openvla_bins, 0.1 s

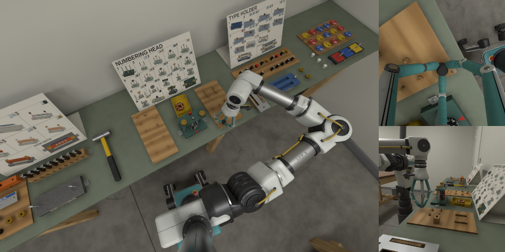R 193 -25 900, 1 36 93, -52 80 -30, 15, tips 0 -12 198, 12 6 199, -13 8 199. Camera 869, 0 -36 -93

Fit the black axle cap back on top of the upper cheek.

127 123 113 128 128 128 0 128 128 128 129 128 128 127 128 128
